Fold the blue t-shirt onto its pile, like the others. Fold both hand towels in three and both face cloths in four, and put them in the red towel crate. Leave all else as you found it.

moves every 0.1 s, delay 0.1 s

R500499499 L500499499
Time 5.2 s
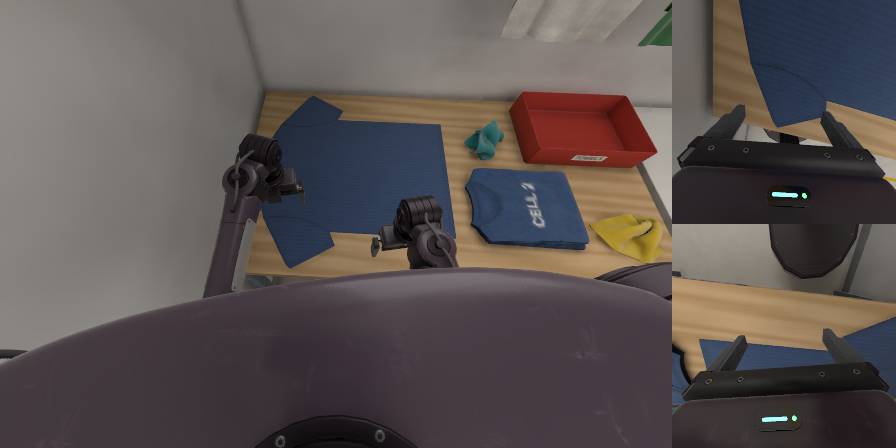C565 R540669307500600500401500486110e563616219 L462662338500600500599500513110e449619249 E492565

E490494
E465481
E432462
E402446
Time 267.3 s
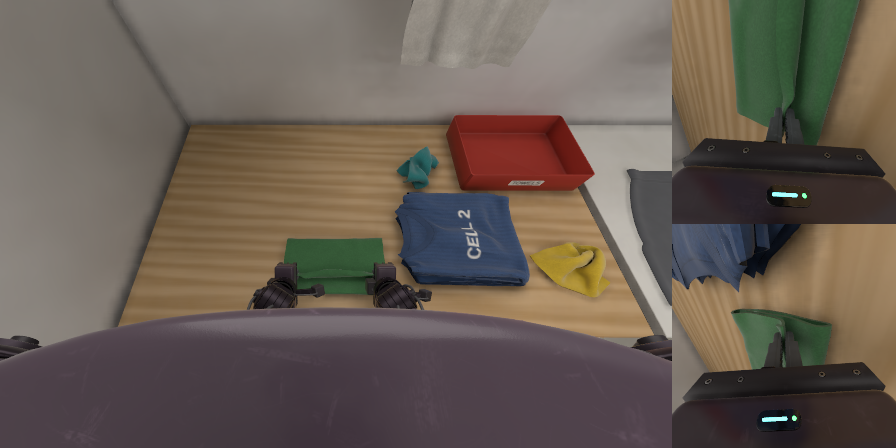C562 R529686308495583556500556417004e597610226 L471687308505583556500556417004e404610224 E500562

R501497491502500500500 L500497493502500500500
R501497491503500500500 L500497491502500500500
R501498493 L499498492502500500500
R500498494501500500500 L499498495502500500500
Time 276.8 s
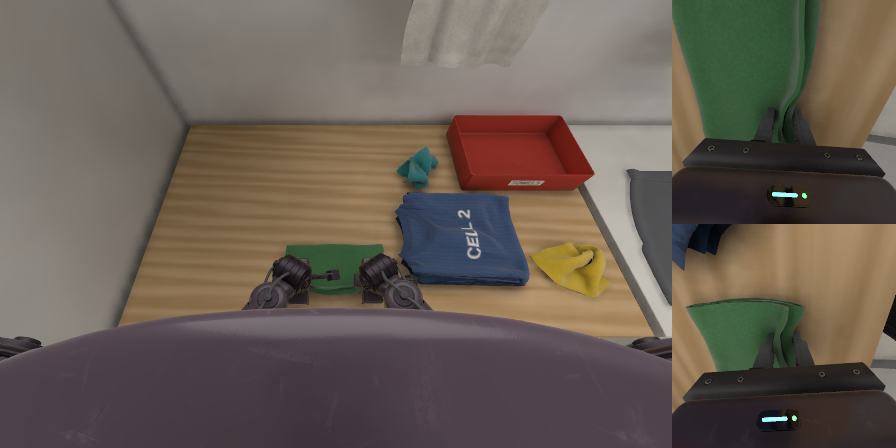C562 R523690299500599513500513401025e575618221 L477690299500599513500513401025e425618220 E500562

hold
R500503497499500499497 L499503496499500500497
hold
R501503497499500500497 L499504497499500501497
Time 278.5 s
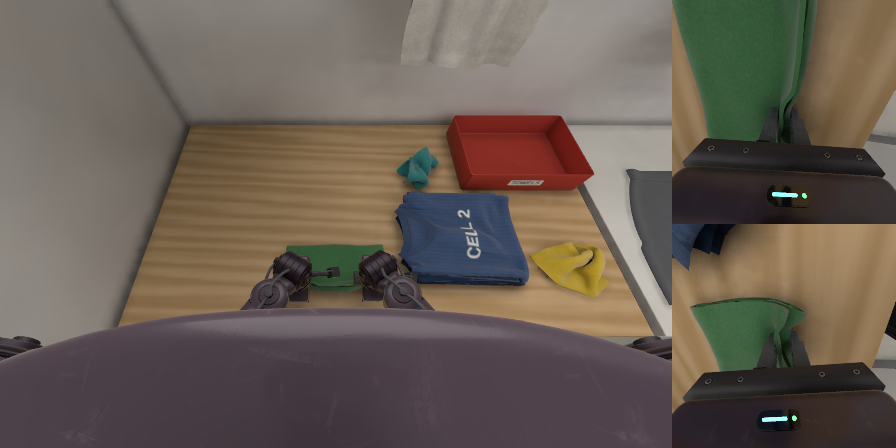C562 R523689301500599513500513401017e574619222 L477689301500599512500512401016e426618222 E500562

R500502502 L499503503
R501502502 L499502503
R501502503 L499502503
R501502503 L499503503
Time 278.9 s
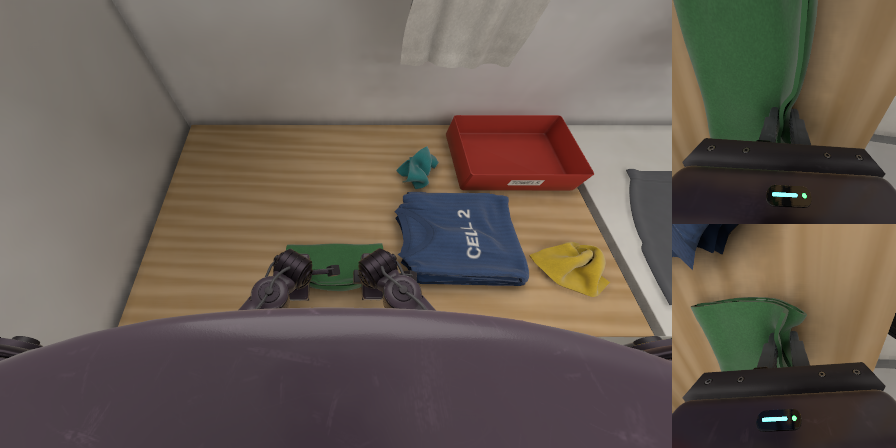C562 R522689302500599513500513401017e574619222 L477689302500599512500512401016e427619222 E500562

L499502502500500500500
R501502501 L499502501
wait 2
R501502500500500500492 L499502500500500500492
R501502500500500500492 L499502500500500500492
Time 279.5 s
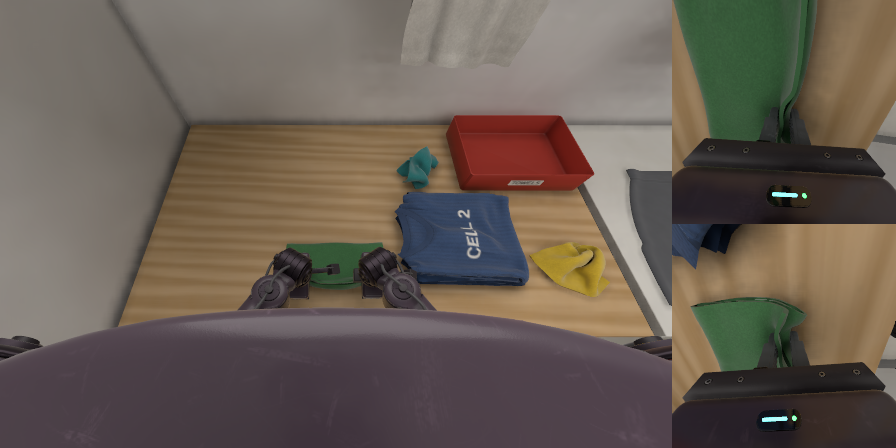C562 R522689303500599513500513401017e573619223 L477689303500599512500512401016e427619222 E500562

R501502500500500500492 L499503500500500500492
L499503500500500500494
L499503499500500501494
R501502499499500499494 L499503499499500501494
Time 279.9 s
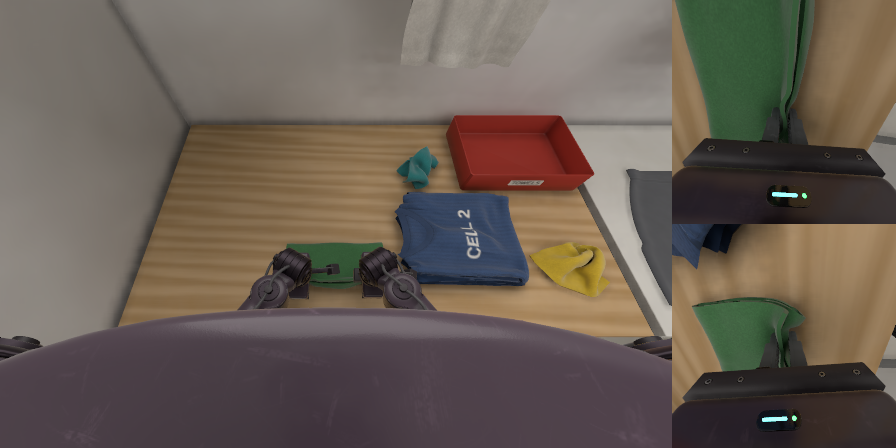C562 R522689303500599513499513401013e573619222 L477689303501599513500513401011e427619222 E500562

R501502499499500499494
R501502499499500500494
L499503499500500500500
hold
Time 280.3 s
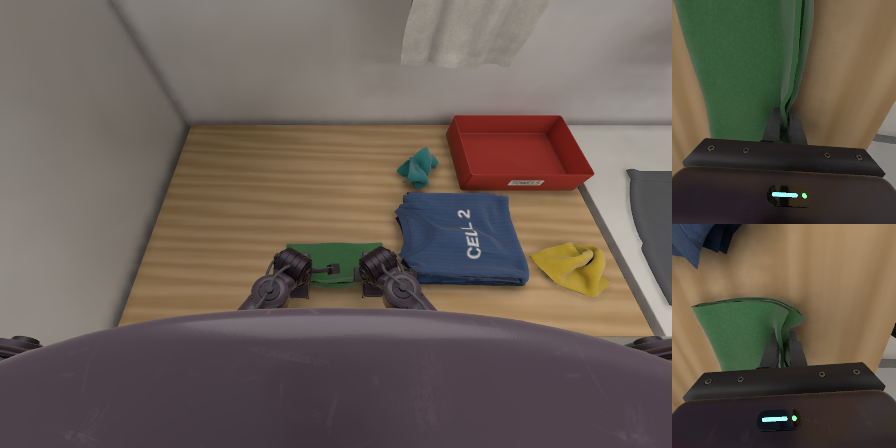C562 R522689303500599512499512401011e572619223 L477689303500599512499512401010e427619222 E500562

R501503498500500499494
R501502498500500499494
R501502499500499500495
hold
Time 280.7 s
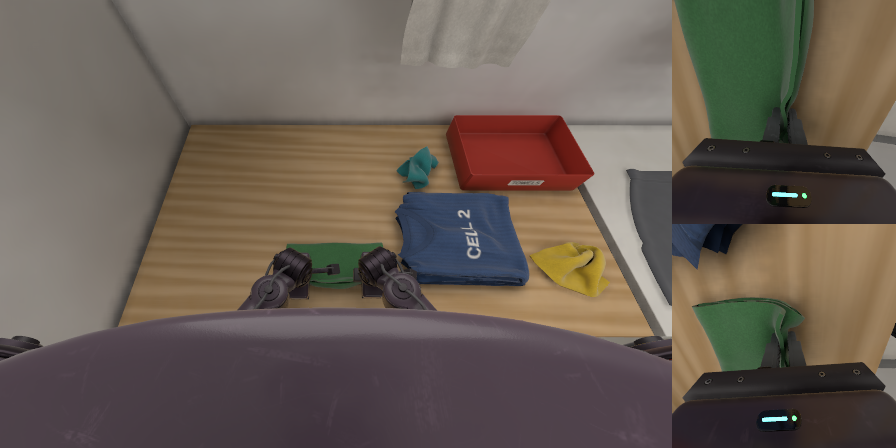C562 R522689303500599513500513401011e573619223 L477689302500599513499513401010e427619222 E500562

hold
hold
R501500499 L499501501
R501496500500500499500 L499497502501500500500
R501490503502500499500 L499491504502500500500
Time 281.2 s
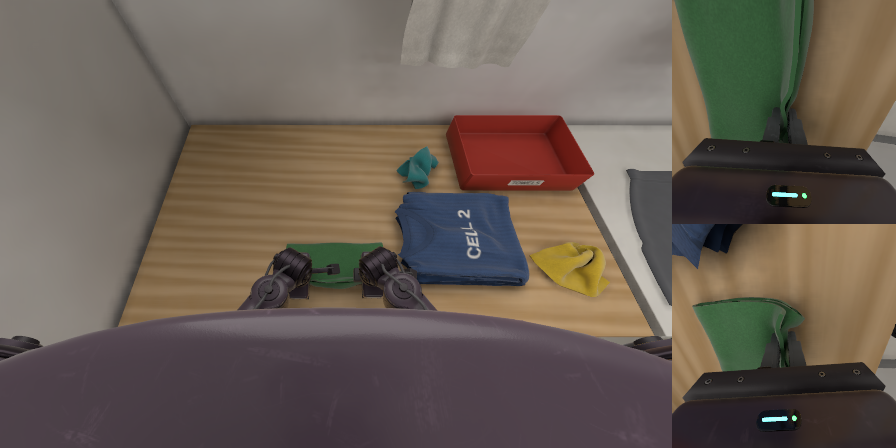C562 R522689303500599513500513401011e573619222 L477689303500599513499513401010e427619222 E500562

R500483506503500500500 L499485505503500500500
R500477508504500500500 L499477508504499500500
R500473510505500500500 L499472511505500501500
R500471512506500500500 L500471514506500500500
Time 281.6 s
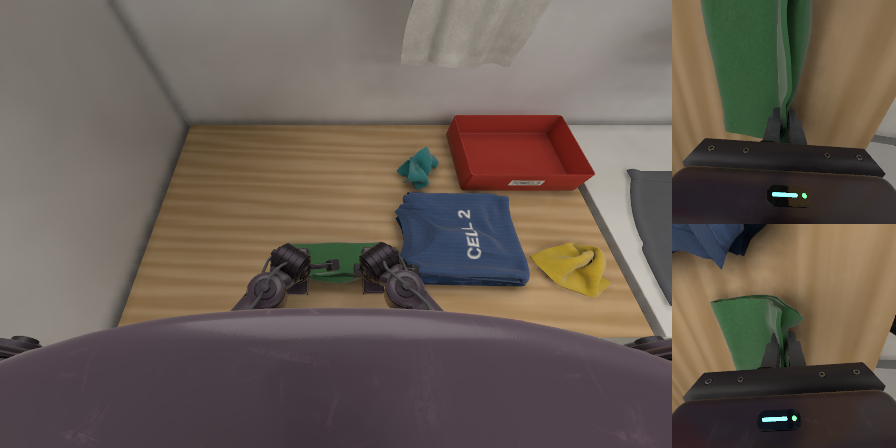C562 R523682305500599517500517401010e576619223 L477682305501599517500517401009e425618222 E500562

R500471515507500500500 L500472516507500500500
R501472518507500501500 L500472518507500500500
R500473519507500501500 L499472519508500499500
R500473520508500501500 L500473520508500499500
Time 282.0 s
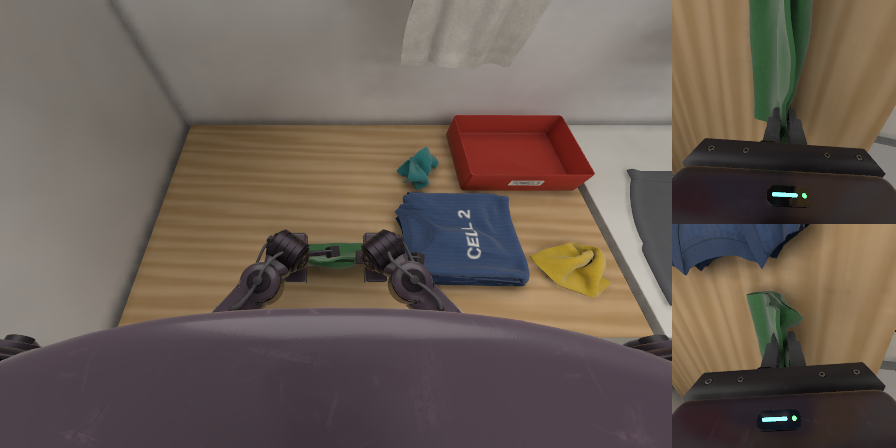C562 R523669312500597526500526403010e579618227 L477670312500597526500526403009e421618228 E500562

R500474522508499501500 L500474522508500499500
R500474523508499501500 L499475523508501499500
R500475523508500501500 L499475523508501499500
R500475524508500501500 L500475523508500499500
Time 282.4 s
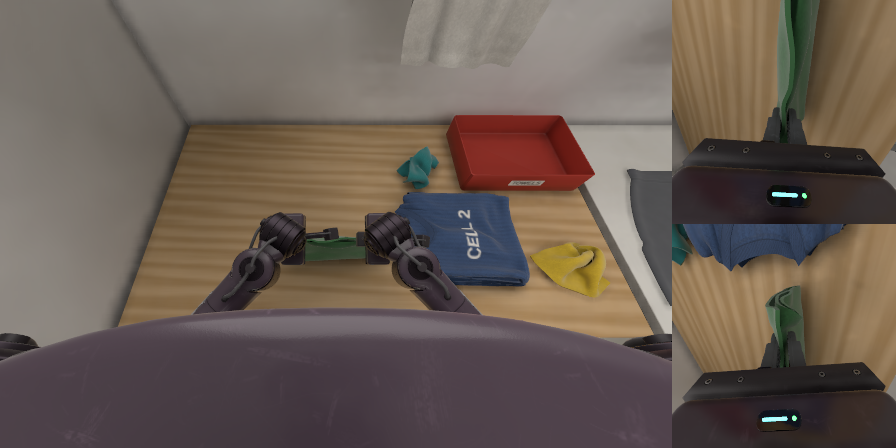C562 R523658322498593537500537407010e580618232 L477658322503593537500537407009e420618232 E500562

R500476524508499501500 L500476523508500499500
R500476523508499501500 L500476524508501499500
R500476523508500501500 L500476524508501500500
R501477524508500500500 L500477524508500500500
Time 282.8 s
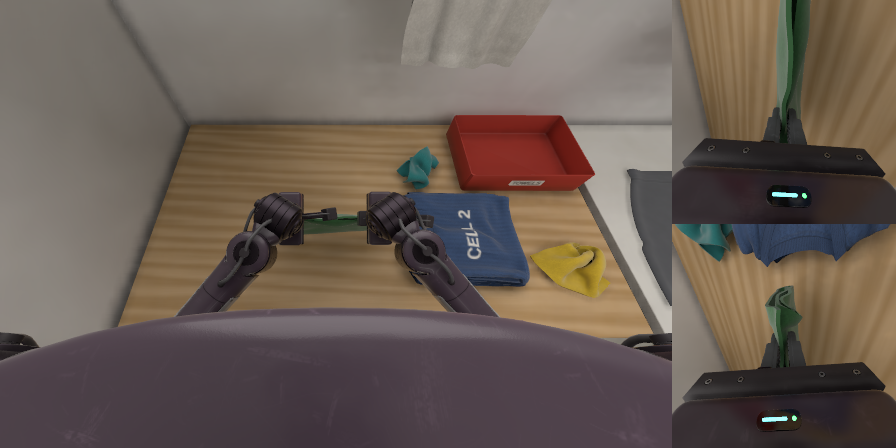C562 R522647333496588547500547412010e580619238 L477648333504588547500547412009e421619237 E500562

R501478525508500500500 L499478525508500499500
R500478526508500501500 L499478526508500499500
R500478526508500501500 L500478525508500500500
R500479525507500500500 L500479525508500500500
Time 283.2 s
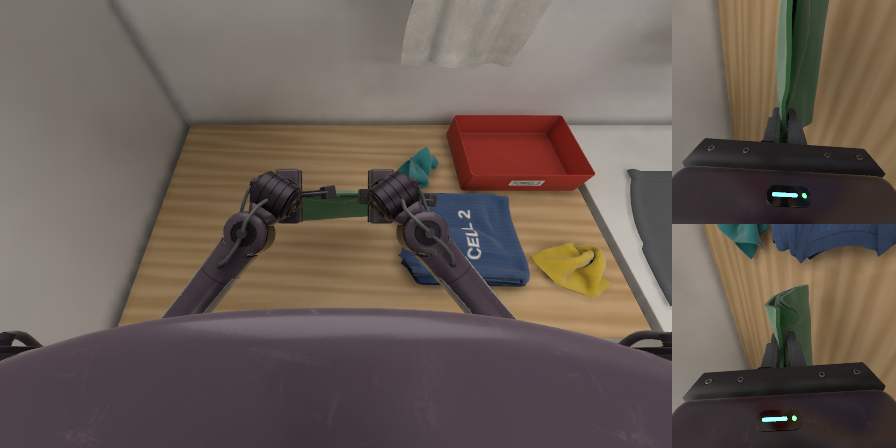C562 R523637344496582557500557418010e579618245 L477638344505583556500556417009e422619244 E500562

R500481523507500500500 L499481524507500500500
R500485520506499500500 L499484520506500500500
R500488516505499500500 L500487516506500500500
R501491510504500500500 L500491510
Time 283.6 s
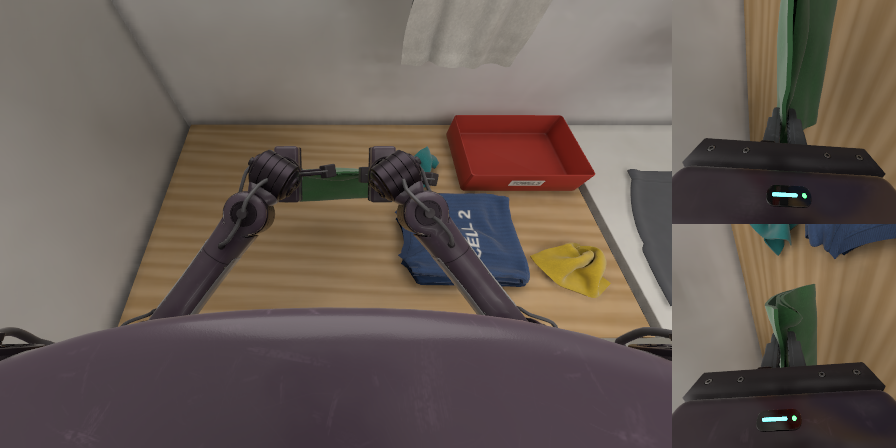C562 R523630355495577564500564423010e578618252 L477630355505577564500564423009e423618252 E500562

R500494505 L499495505502500500500
L500497501
hold
L500499499501500500500
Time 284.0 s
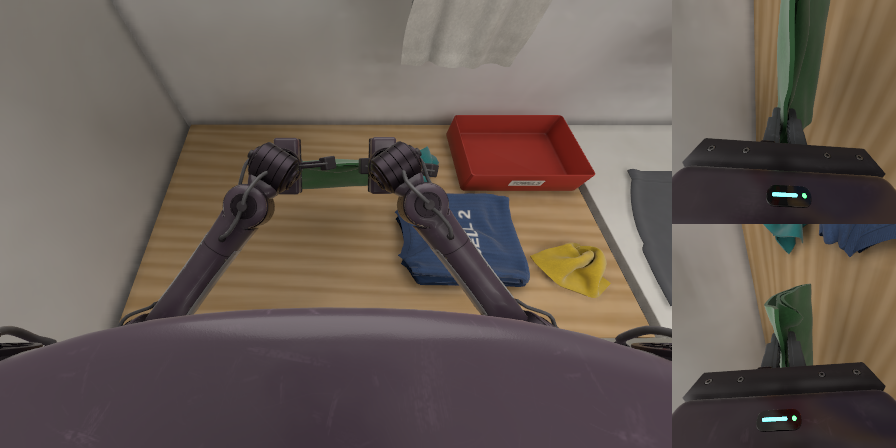C562 R523627358495575567500567425010e577617254 L477627358505575566500566425009e423618254 E500562

hold
hold
hold
hold
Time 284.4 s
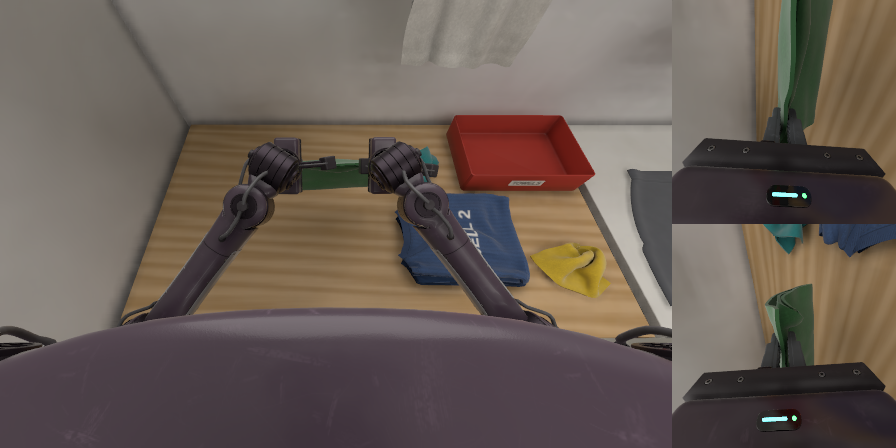C562 R523627358495575567500567425010e577617254 L477627358505575566500567425009e423618254 E500562

R501499498
hold
hold
hold
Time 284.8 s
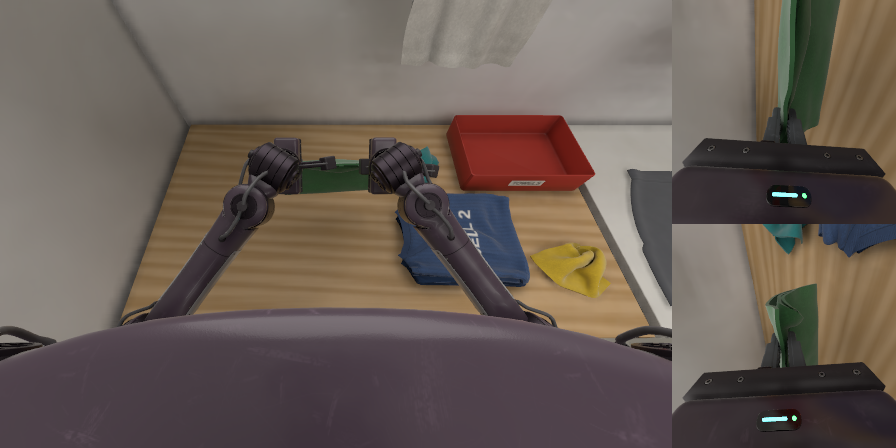C562 R523627358495575566500567425010e577617254 L477627358505575566500567425009e423618254 E500562

hold
hold
hold
hold
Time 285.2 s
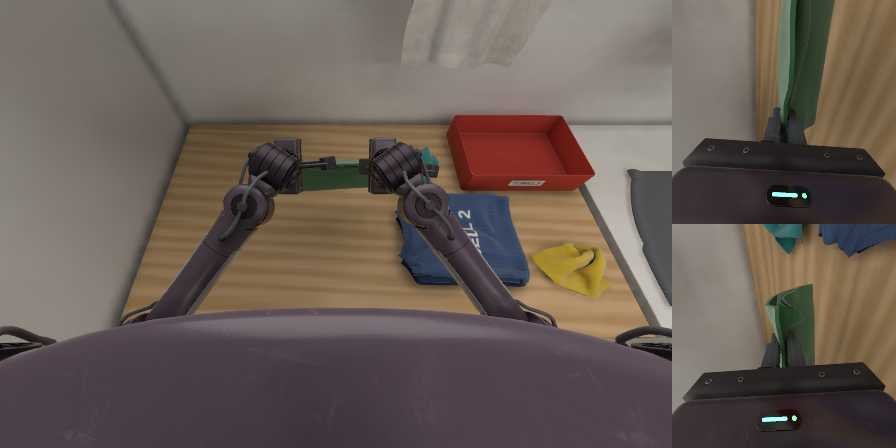C562 R523627358495575566500567425010e577617254 L478627358505575566500567425009e423618254 E500562

hold
hold
hold
hold
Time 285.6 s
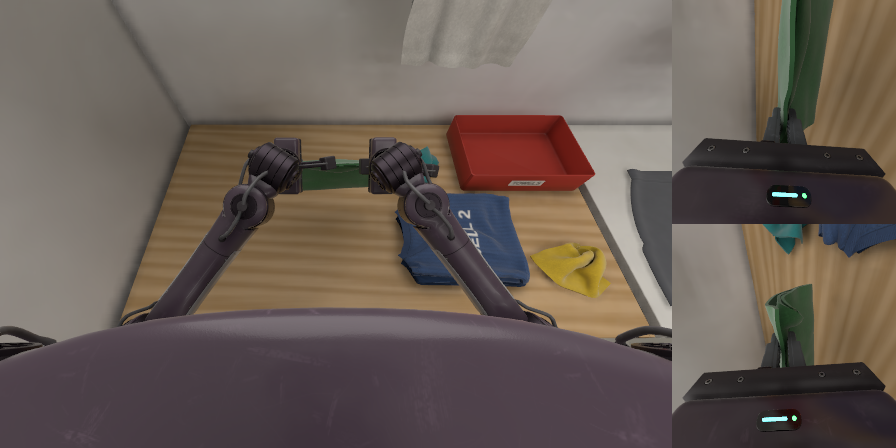C562 R523627358495575566500567425010e577617254 L478627358505575566500567425009e423618254 E500562

hold
hold
hold
hold
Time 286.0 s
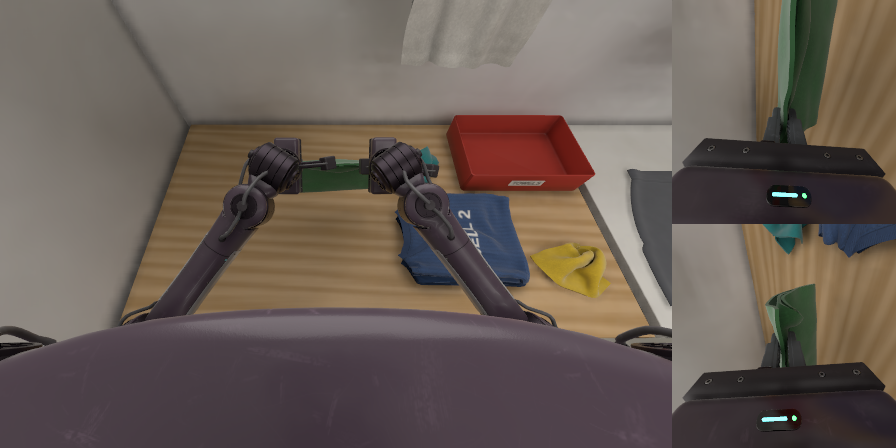C562 R523627358495575566500567425010e577617254 L477627358505575566500567425009e423618254 E500562

hold
hold
hold
hold
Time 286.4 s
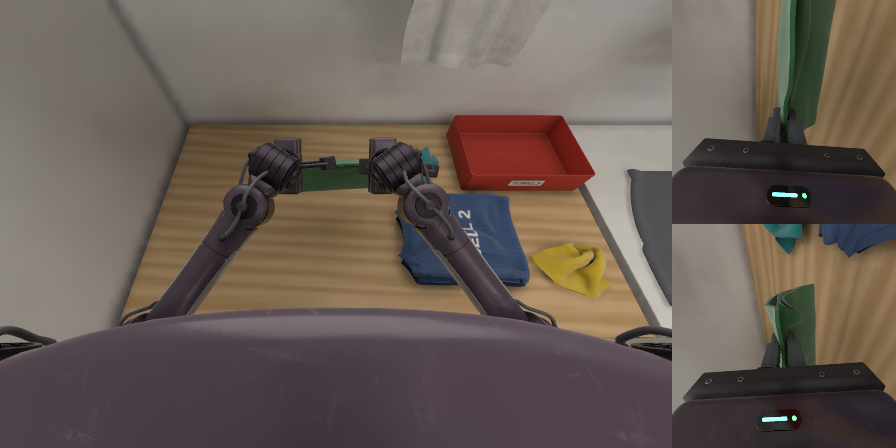C562 R523627358495575566500567425010e577617254 L477627358505575566500567425009e423618254 E500562

hold
hold
hold
hold
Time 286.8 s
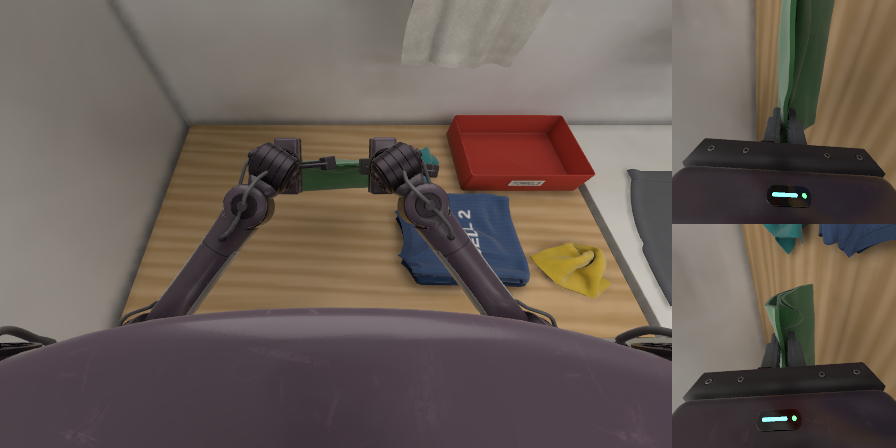C562 R523627358495575566500567425010e577617254 L477627358505575566500567425009e423618254 E500562

hold
hold
hold
hold
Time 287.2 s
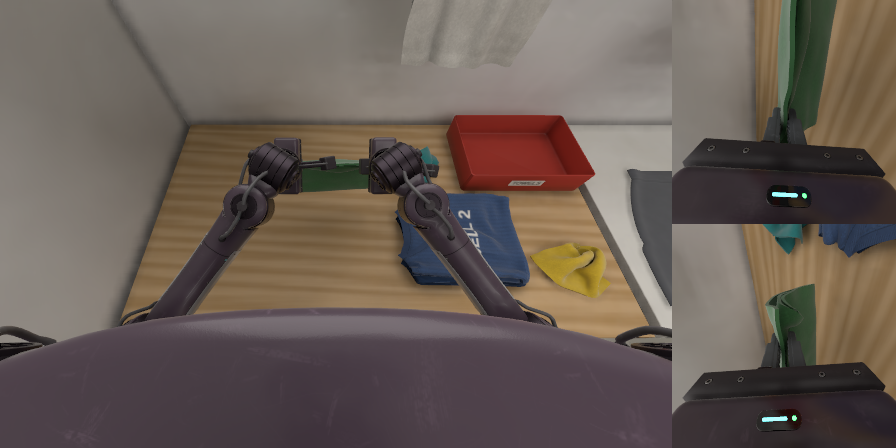C562 R523627358495575566500567425010e577617254 L477627358505575566500567425009e423618254 E500562

B501497500
B502492499
B503485498
B504477497
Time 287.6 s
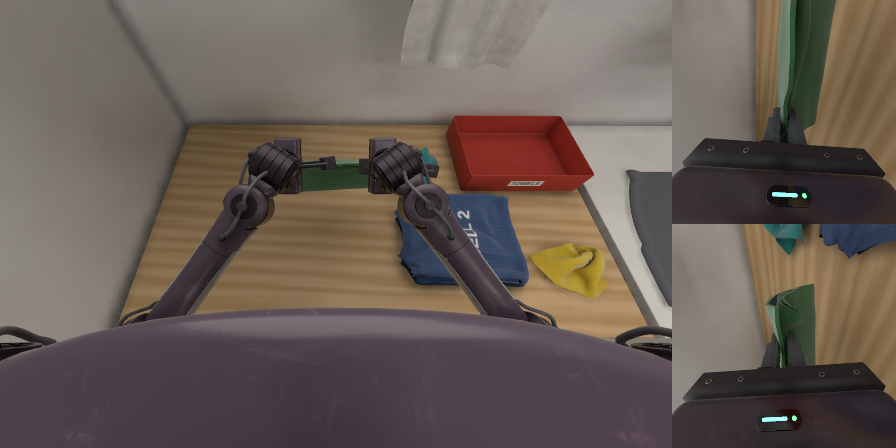C562 R523627358495574567500567425010e579617254 L478627359506574567500567425009e424618254 E500562

B505470496
B507465496
B508459495
B509454495
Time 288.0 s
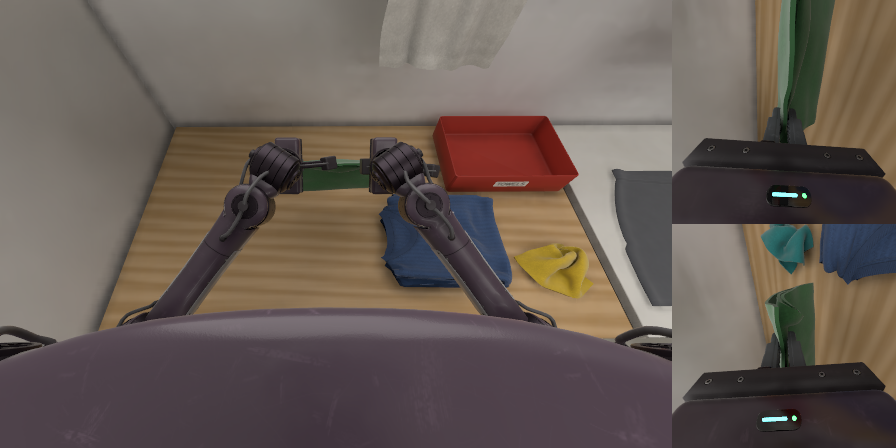C562 R523627358495575567500567425010e578617254 L478627359506574566500567425009e424618255 E500562

B509449494
B510445493
B511442493
B512439493
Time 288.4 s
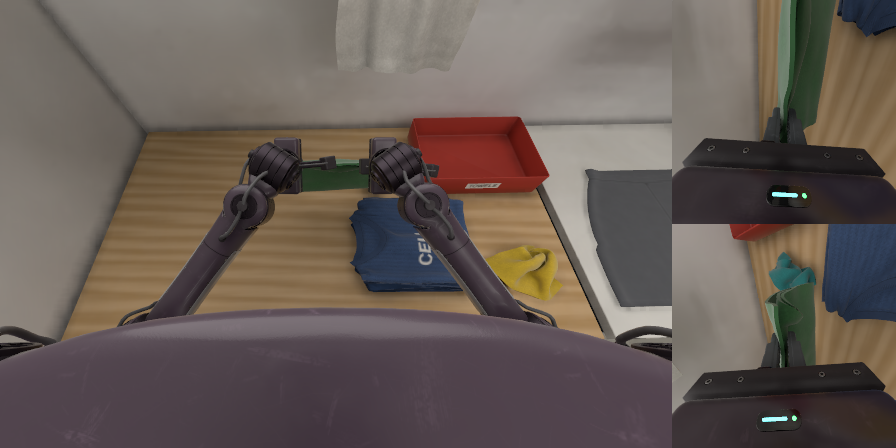C562 R523627358495575566500567425010e578617254 L478627358506575566500567425009e424618254 E500562

B512437493
B512436492
B512436492
B512436492
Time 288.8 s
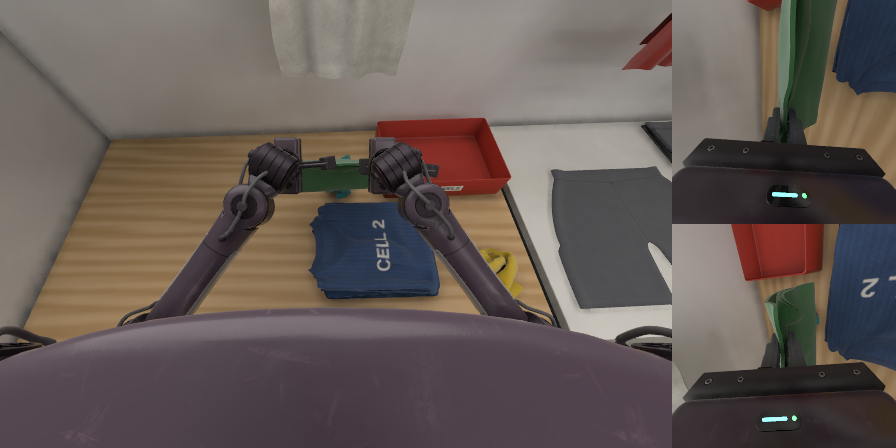C562 R523627358495575566500567425010e577617254 L477627358505575566500567425009e423618254 E500562

B511437493
B511439493
B511441493
B510445493
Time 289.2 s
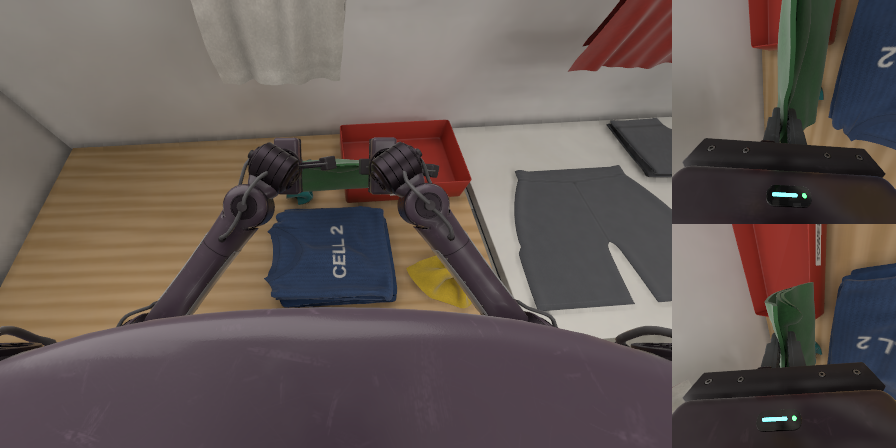C562 R523627358495574567500567425010e577617254 L477627358505574567500567425009e423618254 E500562

B509449494
B509453495
B508458495
R498499499 B507464495
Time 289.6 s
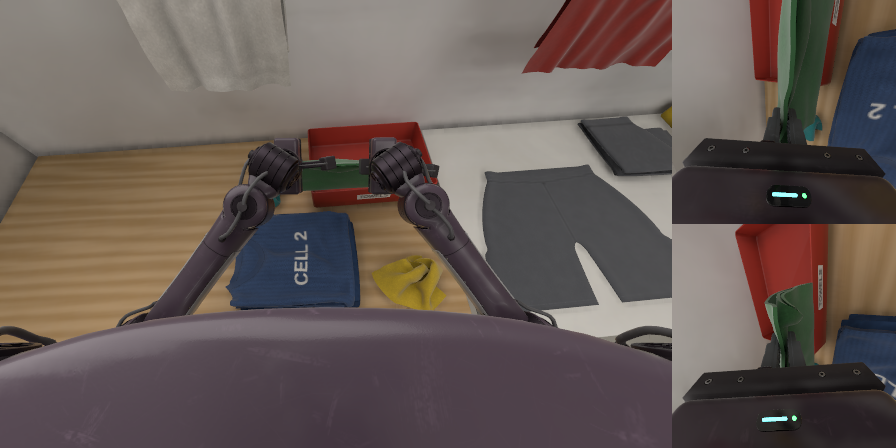C562 R522627358495574567500567425010e577617254 L477627358505574567500567425009e422618254 E500562

B506471496
B504477498
B503483499
B502490499
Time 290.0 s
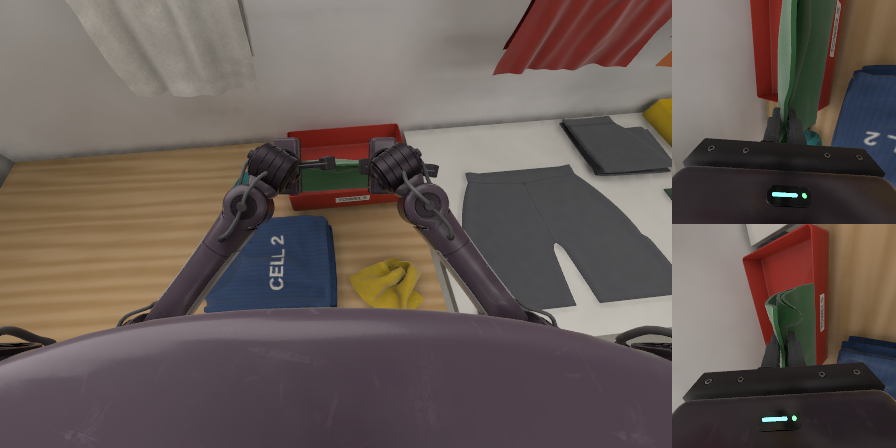C562 R522627358495574567500567425010e576617254 L477627358505574567500567425009e422618253 E500562

hold
hold
hold
hold
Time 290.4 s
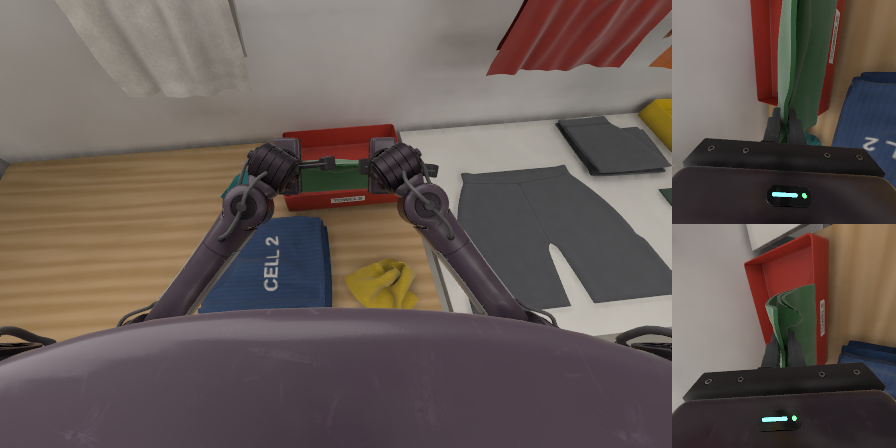C562 R522627358495574567500567425010e577617254 L477627358505574567500567425009e422618254 E500562

hold
hold
L501499499500500500500
hold
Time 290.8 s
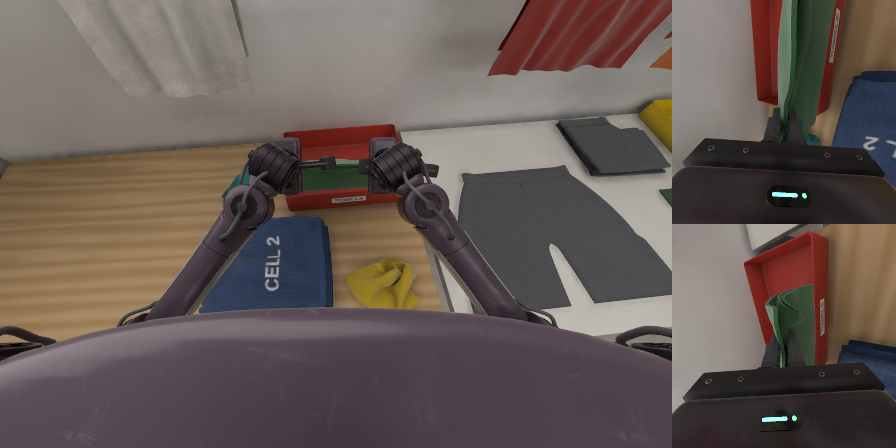C562 R523627358495574567500567425010e577617254 L477627358505574567500567425009e423618254 E500562

hold
Re496506502 Le502505502
R500498499e494510503 Le503510504
R500498499e493513504 L500498499e505513505
